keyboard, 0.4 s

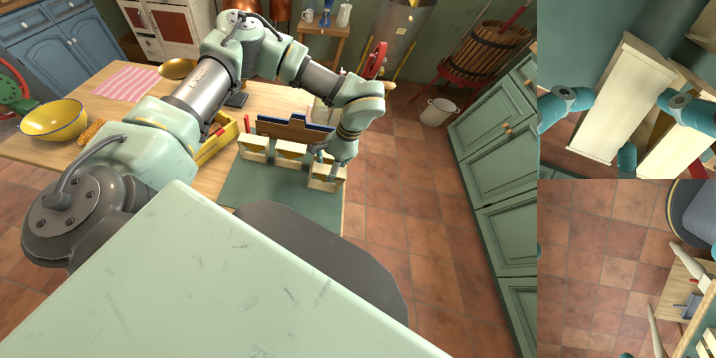R 529 264 -88, 0 100 0, -85 0 53, 142, tips 0 -82 147, 71 41 147, -71 41 147. L 198 482 331, 0 100 0, -72 0 70, 56, tips 0 36 147, 32 -18 147, -31 -17 146. Base. Head 32 59. Camera 1401, 0 86 51, 100 0 0

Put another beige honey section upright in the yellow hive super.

L> a2 r36 s3 x15
